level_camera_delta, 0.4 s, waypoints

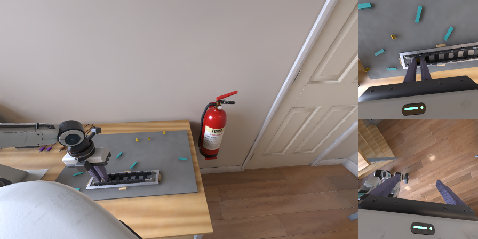R 463 266 -53, 0 100 0, 85 0 -52, 128. L -322 518 276, 0 100 0, 100 0 7, 13. Base. Head 31 37. Camera 560, 0 60 80, 100 0 0

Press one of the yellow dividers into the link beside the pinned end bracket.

R500500500 L500509500500500500487 B500500500
